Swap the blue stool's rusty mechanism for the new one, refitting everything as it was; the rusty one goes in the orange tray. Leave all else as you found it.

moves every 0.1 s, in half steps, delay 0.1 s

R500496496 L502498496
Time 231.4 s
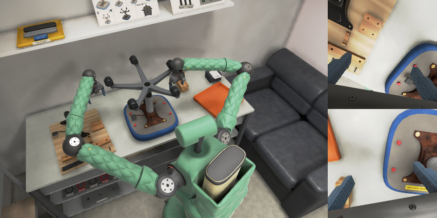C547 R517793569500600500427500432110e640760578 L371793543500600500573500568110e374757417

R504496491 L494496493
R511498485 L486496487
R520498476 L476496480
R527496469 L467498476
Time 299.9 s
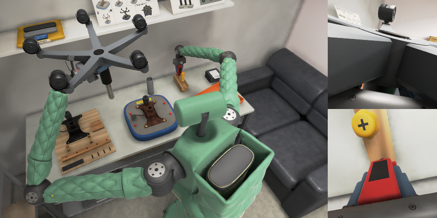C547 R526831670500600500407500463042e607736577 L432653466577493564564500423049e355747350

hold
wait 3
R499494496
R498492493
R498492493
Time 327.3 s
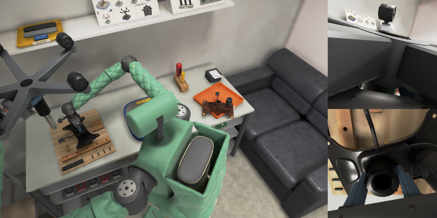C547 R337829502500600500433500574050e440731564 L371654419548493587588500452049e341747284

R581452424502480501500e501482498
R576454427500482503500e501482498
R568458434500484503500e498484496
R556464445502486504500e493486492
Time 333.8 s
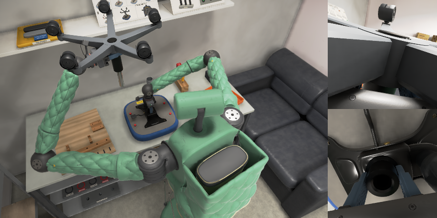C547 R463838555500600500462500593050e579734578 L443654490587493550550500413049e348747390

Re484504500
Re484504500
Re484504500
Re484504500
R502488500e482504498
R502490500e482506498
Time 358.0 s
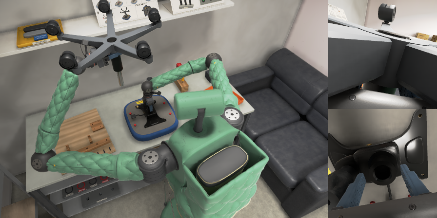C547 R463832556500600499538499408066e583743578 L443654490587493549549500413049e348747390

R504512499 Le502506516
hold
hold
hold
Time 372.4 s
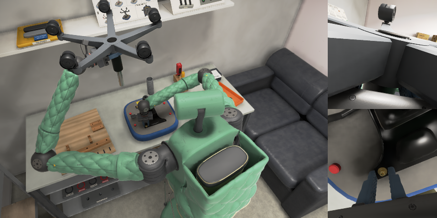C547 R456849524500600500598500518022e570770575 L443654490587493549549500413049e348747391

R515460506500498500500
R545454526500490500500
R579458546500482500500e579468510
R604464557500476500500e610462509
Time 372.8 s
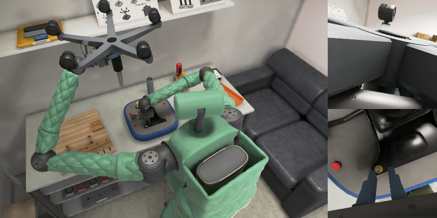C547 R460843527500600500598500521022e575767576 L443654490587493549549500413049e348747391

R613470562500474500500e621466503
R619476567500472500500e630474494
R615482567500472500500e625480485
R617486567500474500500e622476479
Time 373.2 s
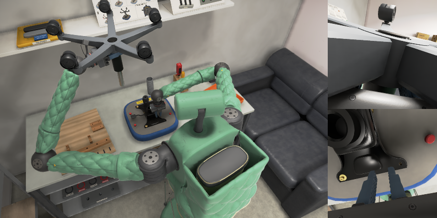C547 R483837540500600500592500539022e603759576 L444654490587493549549500413049e348747391

R619490567500474500500
R617496567500474500500
R618496569500472500500
R617498565500472500500e604484456
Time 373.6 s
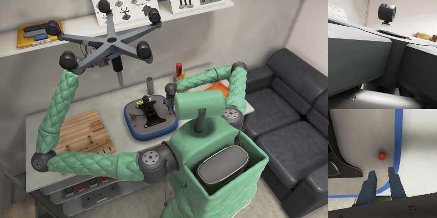C547 R508835555500600500582501557022e632754570 L443654490587493549550500413049e348747390

R619500567500472498500e598484454
R617502567500474498500e593490451
R617508567500474500500e587490448
R615514565502472500500
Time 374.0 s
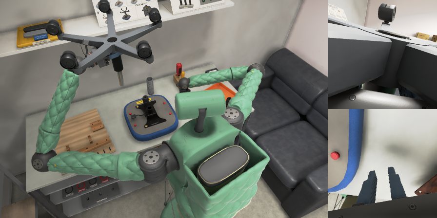C547 R533836570500600499569500572022e656751558 L444654490587493549550500413049e348747390

R617518567502472500500
R615524565500472500500
R613528564500472500500
R605532559500474498500
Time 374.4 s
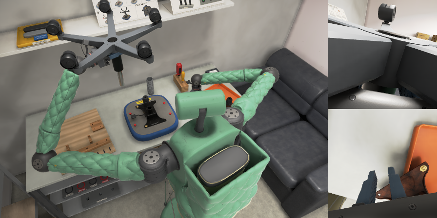C547 R557840584500600500553501585022e674750545 L444654490587493549550500413049e348747390

R592530552502478498500
R568522539502482500500
R545514524500488500500
R521504511
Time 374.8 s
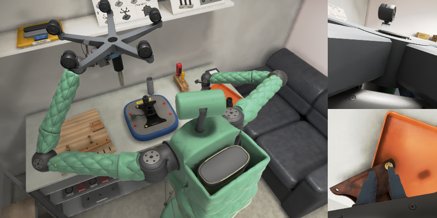C547 R577847595500600500538500592022e682750537 L444654490587494549550500413049e348747390

hold
R500496498
hold
hold
hold
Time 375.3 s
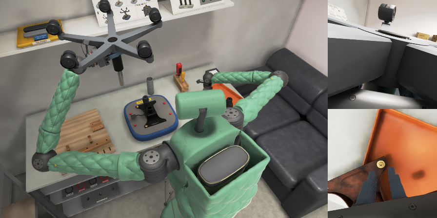C547 R580848597500600499536501593022e683750536 L444654490587494549549500413049e348747391

R499496496
R497496496
hold
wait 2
R499510496e484498518
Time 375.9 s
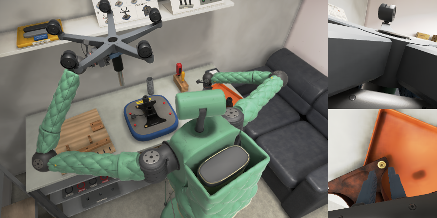C547 R579848597500600499536501593022e683750537 L444654490587494549549500413049e348747390

R496524498
R496530500
R498532498
R500526496
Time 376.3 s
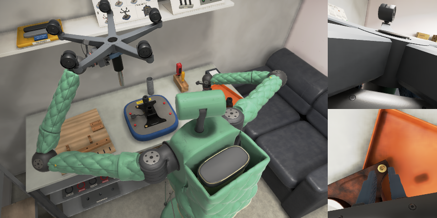C547 R579852597500600499536500593022e681750538 L444654490587494549550500413049e348747391

R500516496
hold
hold
R500496498502500500492
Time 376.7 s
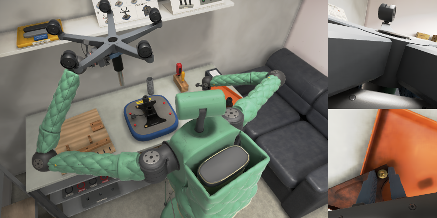C547 R579857597500600499536501593022e680751539 L444654490587494549549500413049e348747391

hold
R500498498500500500500
hold
hold
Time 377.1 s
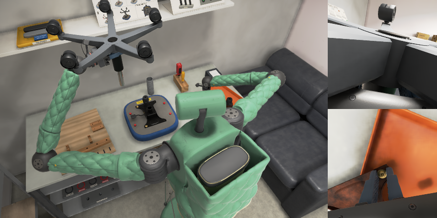C547 R579857597500600500536500593016e680751539 L444654490587494549550500413049e348747391

hold
hold
R500478496
R499456496500498500500
R484432486500488500500
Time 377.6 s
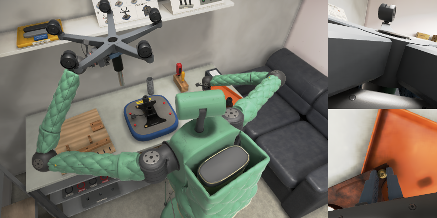C547 R579855597500600500536500593016e681751539 L444654490587494549550500413049e348747391

R463422473500474500500
R439440458500458500500
R420470446500446500500
R413484439500440500500e443502551
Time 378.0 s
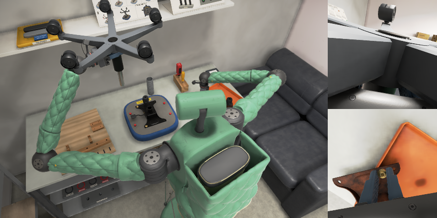C547 R569842590500600500513500599016e681749539 L444654490587494549550500413049e348747391

R413486439500438500500
R411486439500438500500
R411486437500438500500
R413486437500438500500e427502555
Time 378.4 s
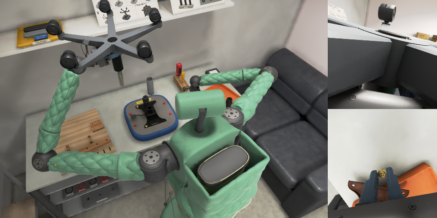C547 R550840578500600500468500595016e670749548 L444654490587494549549500413049e348747391

R415486439500440502500
R413486439500440502500
R413486439500438500500
R415486441500438500500e401500552
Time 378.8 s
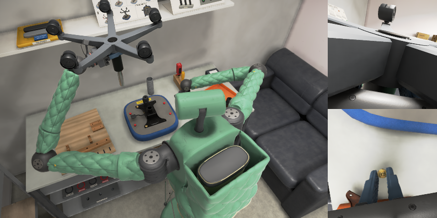C547 R531838565500600500429500571016e656750558 L444654490587494549549500413049e348747390

R415486441500440500500
R415486441500440500500
R417488439498440500500
R415486439498440502500e391502537
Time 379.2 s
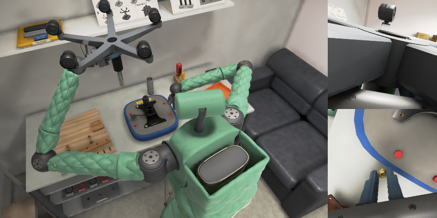C547 R512836553501600500405500532016e636750568 L444654490587494549549500413049e348747390

R417488441500442502500e391498533
R426504447500446502500e396502527
R439524456500454500500e407514521
R467534476500474500500
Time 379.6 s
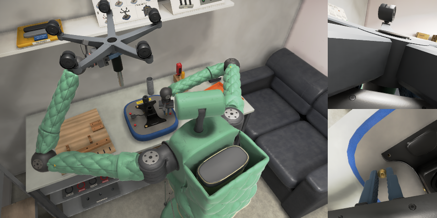C547 R495836541500600500400500490016e615750575 L443654490587494549549500413049e348747390

R487532490500490502500
R502522496500498502500
hold
hold
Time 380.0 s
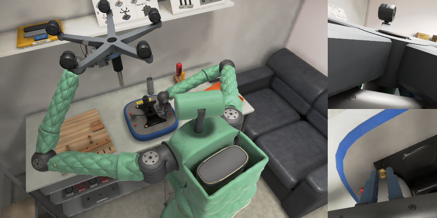C547 R491842539500600500402500482016e608753576 L444654490587493549549500413049e348747391

hold
hold
hold
R504498500
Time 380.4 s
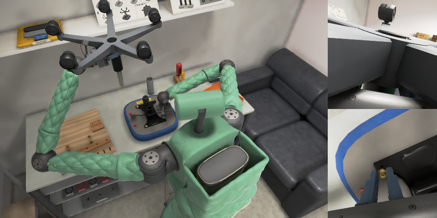C547 R491842539500600500402500482016e607753576 L443654490587493549550500413049e348747391

R506500503
hold
hold
hold
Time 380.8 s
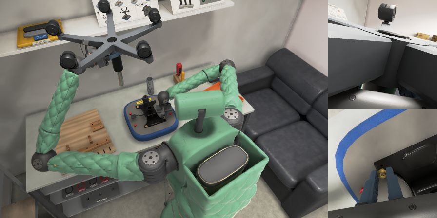C547 R491842539500600500402500482016e608754576 L444654490587493549549500413049e348747391

hold
R504506499
R504516499
R506518501
R504514500
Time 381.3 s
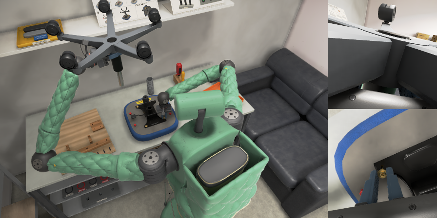C547 R491844539500600500402500482016e608755576 L443654490587493549550500413049e348747391

R504510499
R502506498
R502504498
R502502498
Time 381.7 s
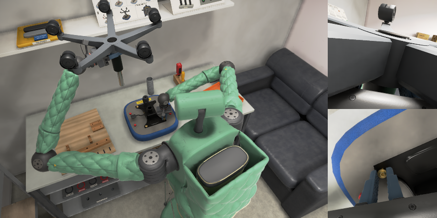C547 R492847539500600500402500482016e608756576 L444654490587493549549500413049e348747391

R504504500
R504506500
hold
hold
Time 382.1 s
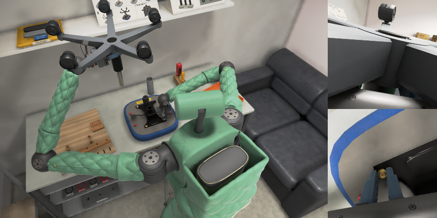C547 R492849539500600500402500482016e608757576 L443654490587493549550500413049e348747391

hold
hold
R502496498500500500506
hold
hold
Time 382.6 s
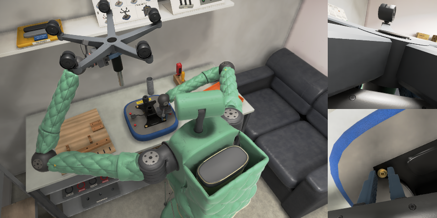C547 R492849539500600500402500482022e607757576 L443654490587493549549500413049e348747391

hold
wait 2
R506480499500502500500
R516464500500506500500
R550468502500520500500
